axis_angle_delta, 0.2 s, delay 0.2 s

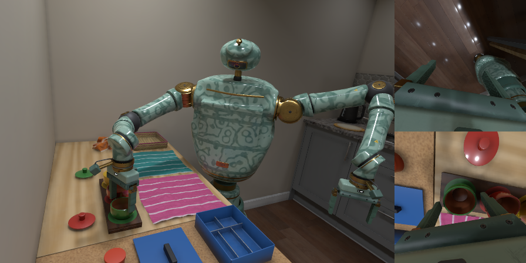R 578 -239 73, 1 0 -100, -35 -94 0, 92. L 286 497 76, 0 0 -100, 0 -100 0, 110. Base. Camera 1156 176 537, -92 -29 -28, -33 94 10

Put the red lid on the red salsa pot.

right position: 2.3 -4.3 3.6; rotation: -0.24 -0.84 0.48 6.0; gripper: 8.2
left position: 0.0 0.0 0.0
base: 0.0 0.0 0.0
